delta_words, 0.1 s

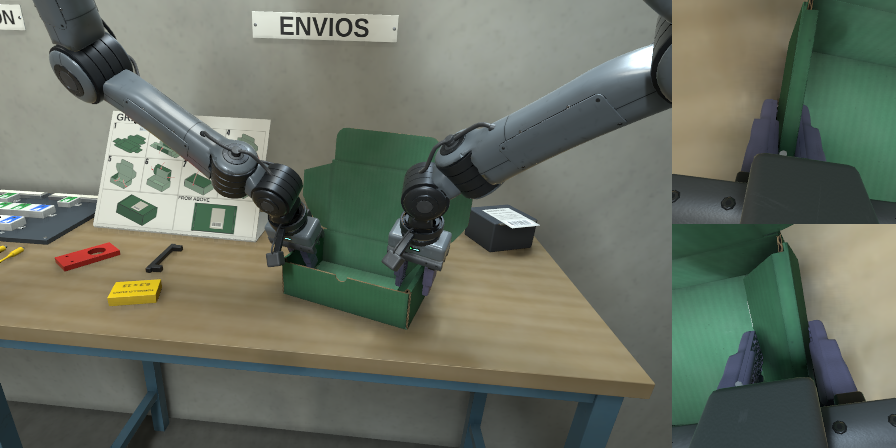R 155 392 680, 6 94 33, 90 9 -43, 40. L -47 402 771, 21 86 46, 90 0 -43, 13. Base. Camera 435, 1 38 92, 100 -3 0

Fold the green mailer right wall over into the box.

R down 10 near 3 tipaway 5 cw 1 tipright 1 close 10 L left 1 down 5 near 1 tipaway 0 close 5 B500500500
